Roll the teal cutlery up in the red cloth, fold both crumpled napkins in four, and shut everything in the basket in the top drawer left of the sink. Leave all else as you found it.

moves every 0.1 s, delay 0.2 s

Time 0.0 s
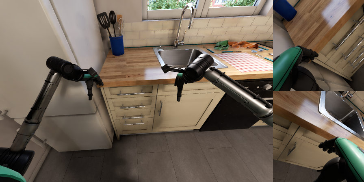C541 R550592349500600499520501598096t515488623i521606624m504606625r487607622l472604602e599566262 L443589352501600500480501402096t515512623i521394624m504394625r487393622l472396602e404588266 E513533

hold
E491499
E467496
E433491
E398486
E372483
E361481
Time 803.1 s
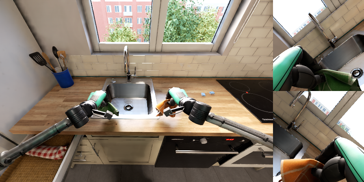C540 R543602350493587549486450586000t515532624i520547624m504546625r487547622l473549609e621568252 L458605349506586550490551414000t515464626i521450626m503450626r488453622l472451610e392582246 E500539

B501533500
B501528500
B501522501
B501516501
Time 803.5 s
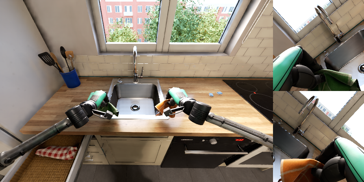C540 R544602350493587549486450586000t515532624i520547624m504546625r487547622l473549609e620568253 L458605349507586550490551414000t515464626i521450626m503450626r488453622l472451610e391581246 E500539

B501510500
B500505500
B496505500
B489510500
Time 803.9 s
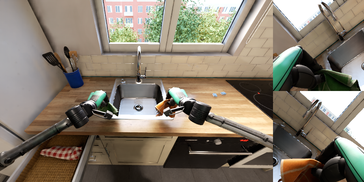C540 R544602350493587549486450586000t515532624i520547624m504546625r487547622l473549609e619568253 L458605349507586550490551414000t515464626i521450626m503450626r488453622l472451610e390582246 E500539

B482518500
B476524500
B472530500
B469533500
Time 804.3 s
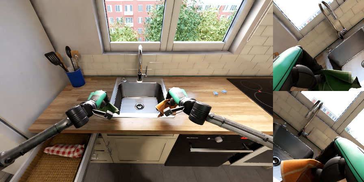C540 R543603350492587549487450586000t515532624i520547624m504546625r487547622l473549609e616568251 L457605349506586550489550414000t515464626i521450626m503450626r488453622l472451610e387581245 E500539

B468534500
B468533500
B470530500
B475526500
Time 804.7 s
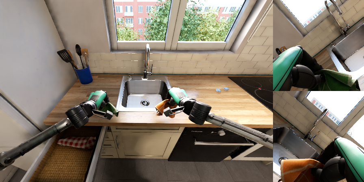C540 R543602350493587549486450586000t515532624i520547624m504546625r487547622l473549609e620568255 L458605349506586550490551414000t515464626i521450626m503450626r488453622l472451610e391582248 E500539

B481520500
B488513500
B494506501
hold
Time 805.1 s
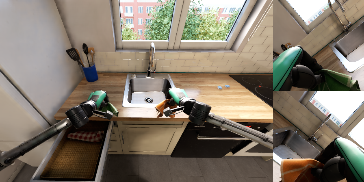C540 R544602351493586550486450585000t515532624i520547624m504546625r487547622l473549609e620568255 L458604350507586551490551415000t515464626i521450626m503450626r488453622l472451610e390582248 E500539

B499501500
B498501499
B498502500
B497503500
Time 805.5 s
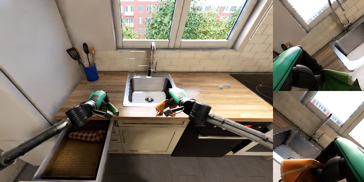C540 R543602350493587549487450586000t515532624i520547624m504546625r487547622l473549609e617568252 L457605349506586550490551414000t515464626i521450626m503450626r488453622l472451610e388581245 E500539

B496504500
B496505500
B496505500
B495505500
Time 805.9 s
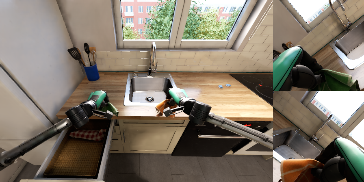C540 R543602350493587549486450586000t515532624i520547624m504546625r487547622l473549609e618568253 L458605349506586550490551414000t515464626i521450626m503450626r488453622l472451610e389582246 E500539

B494506500
B494507500
B493507500
B493507500
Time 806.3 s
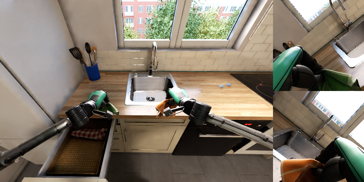C540 R543602350493587549487450586000t515532624i520547624m504546625r487547622l473549609e618568253 L458605349506586550490551414000t515464626i521450626m503450626r488453622l472451610e389582246 E500539

B492508500
B492508500
B492508500
B492508500
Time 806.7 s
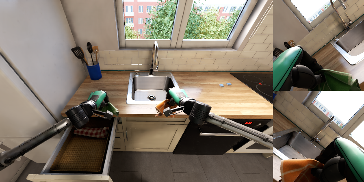C540 R543602350493587549487450586000t515532624i520547624m504546625r487547622l473549609e618568253 L458605349506586550490551414000t515464626i521450626m503450626r488453622l472451610e389582246 E500539

B492509500
B492509500
B492508500
B492508500
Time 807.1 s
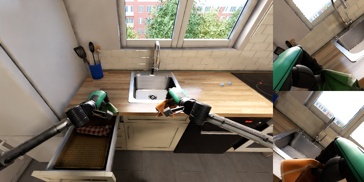C540 R543602350493587549487450586000t515532624i520547624m504546625r487547622l473549609e618568253 L458604349506586550490551414000t515464626i521450626m503450626r488453622l472451610e389582246 E500539

B493508500
B493508500
B493507501
B493507500
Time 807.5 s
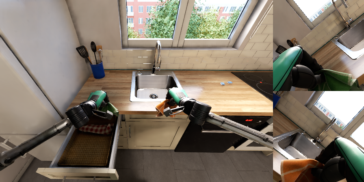C540 R543602350493587549487450586000t515532624i520547624m504546625r487547622l473549609e618568253 L458604349506586550490551414000t515464626i521450626m503450626r488453622l472451610e389582246 E500539

B494506500
B494506500
B495506500
B495505500
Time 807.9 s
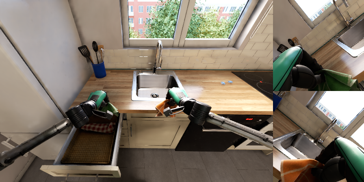C540 R543602350493587549486450586000t515532624i520547624m504546625r487547622l473549609e618568253 L458604349506586550490551414000t515464626i521450626m503450626r488453622l472451610e389582246 E500539

B496504500
B496504500
hold
B498502500
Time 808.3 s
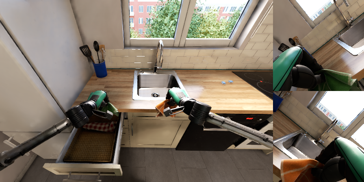C540 R543602350493587549486450586000t515532624i520547624m504546625r487547622l473549609e618568253 L458605349506586550490551414000t515464626i521450626m503450626r488453622l472451610e389582246 E500539

hold
B499501500
hold
hold
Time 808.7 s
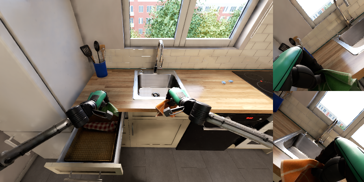C540 R543602350493587549487450586000t515532624i520547624m504546625r487547622l473549609e618568253 L458605349506586550490551414000t515464626i521450626m503450626r488453622l472451610e389582246 E500539

hold
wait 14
B499503500
B498512499
B496524498
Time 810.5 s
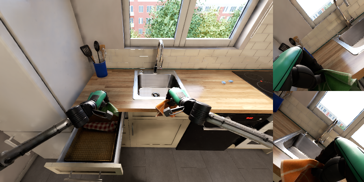C540 R543602350493587549487450586000t515532624i520547624m504546625r487547622l473549609e618568253 L458605349506586550490551414000t515464626i521450626m503450626r488453622l472451610e389582246 E500539

B494533497
B493535497
B494531498
B496520499
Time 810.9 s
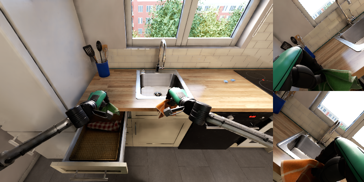C540 R543602350492587549487450586000t515532624i520547624m504546625r487547622l473549609e619568253 L458605349506586550490551414000t515464626i521450626m503450626r488453622l472451610e390582246 E500539

B498509499
B499508499
B498516500
B496526500
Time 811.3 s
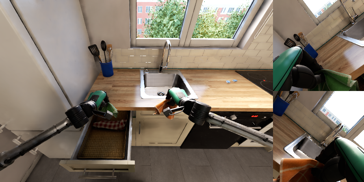C540 R544602350493587550486450586000t515532624i520547624m504546625r487547622l473549609e619568253 L458605349507586550490551414000t515464626i521450626m503450626r488453622l472451610e390582246 E500539

B494535500
B492543500
B492547501
B492549500
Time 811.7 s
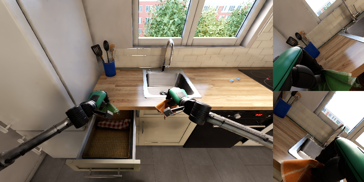C540 R543602350492587549487450586000t515532624i520547624m504546625r487547622l473549609e620568253 L458605349506586550490551414000t515464626i521450626m503450626r488453622l472451610e391582246 E500539

B492550500
B492549500
B492546500
B493541500
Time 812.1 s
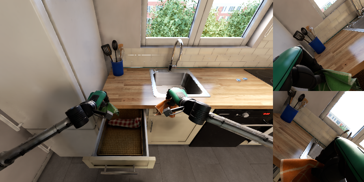C540 R543602350493587549487450586000t515532624i520547624m504546625r487547622l473549609e620568253 L457604349506586550490551414000t515464626i521450626m503450626r488453622l472451609e391581246 E500539

B494534500
B496525500
B497516500
hold
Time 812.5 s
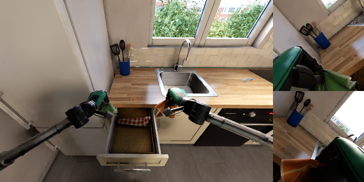C540 R544602350493587550486450586000t515532624i520547624m504546625r487547622l473549609e621568254 L458605349507586550490551414000t515464626i521450626m503450626r488453622l472451610e392582247 E500539

hold
hold
hold
hold
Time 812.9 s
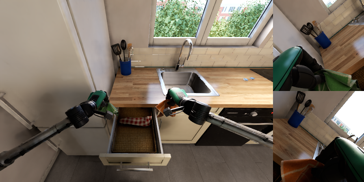C540 R543602350493587549487450586000t515532624i520547624m504546625r487547622l473549609e618568253 L458605349506586550490551414000t515464626i521450626m503450626r488453622l472451610e389581246 E500539

hold
hold
hold
hold
